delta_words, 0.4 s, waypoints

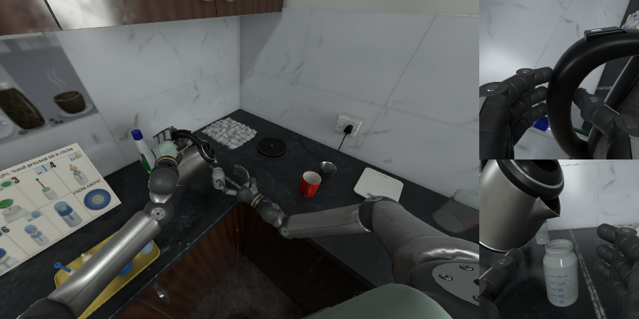R -48 577 525, -72 -12 68, 69 0 72, 79, tips 0 -49 145, 23 48 147, 0 48 147, -23 48 147. L -250 390 552, -18 4 98, 48 88 5, 24, tips 0 23 145, 23 -15 146, 0 -18 146, -23 -18 146. Base. Head -17 42. Camera 692, 0 67 74, 100 0 0

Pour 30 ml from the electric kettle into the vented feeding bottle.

R up 1 near 1 tipaway 0 open 1t500499500i500500500m500500500r500499500 L left 21 up 1 near 1 tipaway 2 tipright 12 close 14t500465481i500513494m500517493r500517494 B500500500 E501500
